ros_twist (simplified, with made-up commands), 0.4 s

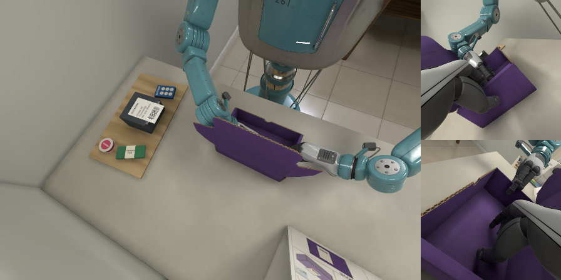R 476 9 17, -7 0 -100, 2 100 0, 33, tips 13 15 124, 15 81 125, 6 44 74. L 469 162 52, 1 -38 -92, 0 92 -38, 0, tips 16 -40 123, 16 -59 124, 7 -46 63. Base. Camera 716 59 657, -28 -25 -93, -45 89 -10

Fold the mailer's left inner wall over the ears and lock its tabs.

right_twist: {linear: {x: 0.000, y: 0.000, z: 0.000}, angular: {x: 0.00, y: 0.00, z: 0.00}}
right_gripper: {position: 0.033}
right_thumb: {thumb_x: 0.000, thumb_y: 0.000, thumb_z: 0.000}
right_index: {index_x: 0.000, index_y: 0.000, index_z: 0.000}
right_middle: {middle_x: 0.000, middle_y: 0.000, middle_z: 0.000}
left_twist: {linear: {x: 0.000, y: 0.000, z: 0.000}, angular: {x: 0.00, y: 0.00, z: 0.00}}
left_gripper: {position: 0.000}
left_thumb: {thumb_x: 0.000, thumb_y: 0.000, thumb_z: 0.000}
left_index: {index_x: 0.000, index_y: 0.000, index_z: 0.000}
left_middle: {middle_x: 0.000, middle_y: 0.000, middle_z: 0.000}
cmd_vel: {linear: {x: -0.043, y: 0.000}, angular: {z: 0.005}}
